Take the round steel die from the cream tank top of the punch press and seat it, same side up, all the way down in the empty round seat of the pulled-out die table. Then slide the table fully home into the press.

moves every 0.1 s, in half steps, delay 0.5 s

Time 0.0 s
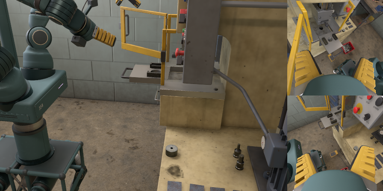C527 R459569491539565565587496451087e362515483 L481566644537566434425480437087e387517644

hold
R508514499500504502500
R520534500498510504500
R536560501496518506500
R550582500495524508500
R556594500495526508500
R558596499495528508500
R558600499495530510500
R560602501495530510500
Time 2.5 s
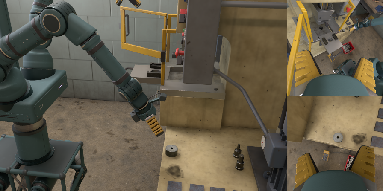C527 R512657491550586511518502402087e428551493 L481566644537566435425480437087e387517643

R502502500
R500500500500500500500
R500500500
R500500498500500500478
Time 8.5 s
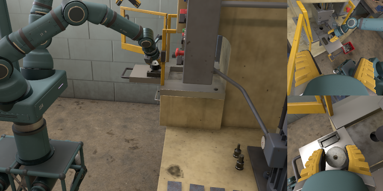C527 R515629599527580554589500454047e431554542 L481566644537566434425480437087e387517643

R496506496
R496508494
R498508496
R500508496
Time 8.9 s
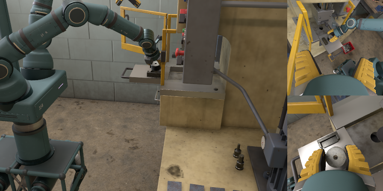C527 R515630599527580554589500454047e431555542 L481566644537566434425480437087e387517643

R498508498
R498508498
R498504498
R498504496498500500500
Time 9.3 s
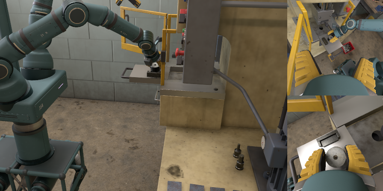C527 R514631598527580554589500454047e431555541 L481566644537566434425480437087e387517643

R498504496
R498504498494500502500
R498504498490500505500
R498504500487500507500
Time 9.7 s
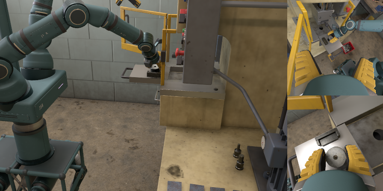C527 R514633598527580554589500454047e432556541 L481566644537566434425480437087e387517644

R500506502485500507500
R500508504485500507500
R500508502489500507500
R500506502492500505500
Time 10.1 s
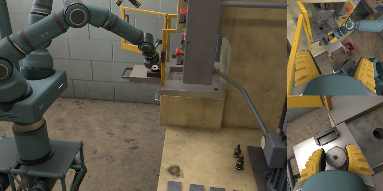C527 R514634597527581552589500454047e432556541 L481566644537566434425480437087e387517644

R498506500
R498504500498500500500
R498506500
hold
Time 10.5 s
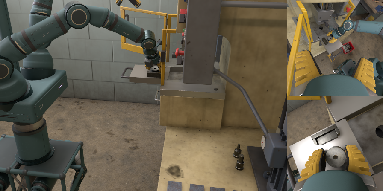C527 R515636598522587543589500454047e431559548 L481566644537566434425480437087e387517643

hold
R500498500
hold
hold
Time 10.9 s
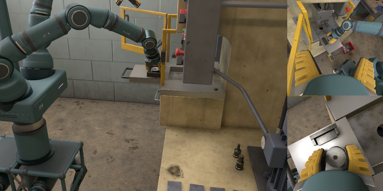C527 R515637598521589541589500455047e432561550 L481566644537566434425480437087e387517644

hold
R500500500500500500519
hold
hold
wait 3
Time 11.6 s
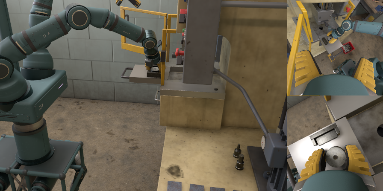C527 R515637598521589541589500455047e431561550 L481566644537566434425480437087e387517643

R500496500
R500482500
R494466500500504500500
R472458504498514500500
R446460508498526500460
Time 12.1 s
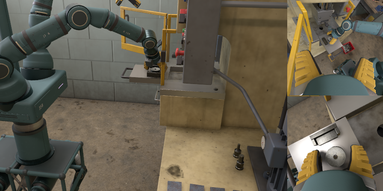C527 R515637598521589541589500455066e431561550 L481566644537566434425480437087e387517644

R421472512498530500460
R405488511496530500460
R401502512496528500500
R399508514498528502500
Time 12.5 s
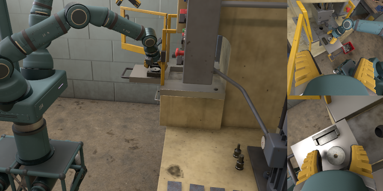C527 R514633598521589541589500454066e430559550 L481566644537566434425480437087e387517644

R399514514498526502460
R399516514498526502469
R401522514498528502500
R409530513498528502500
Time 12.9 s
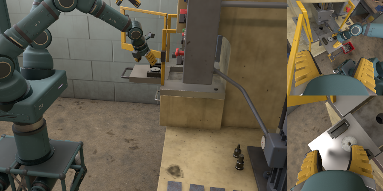C527 R499627600529589534578499437066e417543555 L481566644537566434425480437087e387517644

R431548509498526502500e448510554
R456560503500524502500e470526554
R482556501500518502500e491532543
R502538500500510502500e510524521
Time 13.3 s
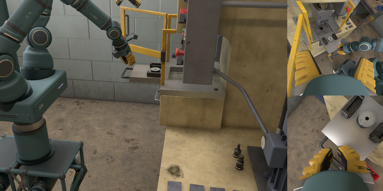C527 R478630603534590527564499423004e400534562 L481566644537566434425480437087e387517644

R506520500e511512507
Re506504502
hold
hold
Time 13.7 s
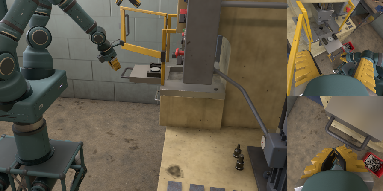C527 R462639605538591520547500412000e389535573 L481566644537566434425480437087e387517643

R514500497
R528500496
R544500493
R553500490
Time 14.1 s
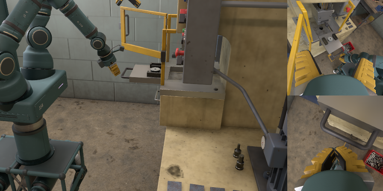C527 R463644605538591518543500410000e391538576 L481566644537566434425480437087e387517644

R583500485
R601500482
R607500482
R603500482
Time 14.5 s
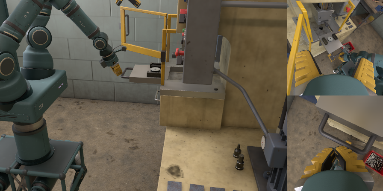C527 R466644604537591518544500410000e392539576 L481566644537566434425480437087e387517643

R601500482
R601500482
R591500483
R577500486
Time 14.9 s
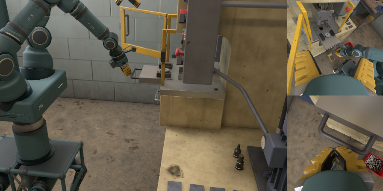C527 R480644602537591518543500410000e399544576 L481566644537566435425480437087e387517644

R553500490
R536500493
R524500494
R520500494
